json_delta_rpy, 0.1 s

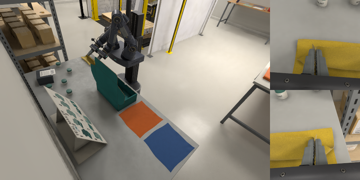R 429 -80 44, 84 0 -54, 0 -100 0, 2. L 428 70 44, 84 0 -54, 0 -100 0, 2. Base. Camera 1037 1215 885, -53 -49 -69, -74 67 10

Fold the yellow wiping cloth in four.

{"right": {"grip": 0.05}, "left": {"position": {"x": -1.3, "y": 0.2, "z": 0.4}, "grip": 0.04}}
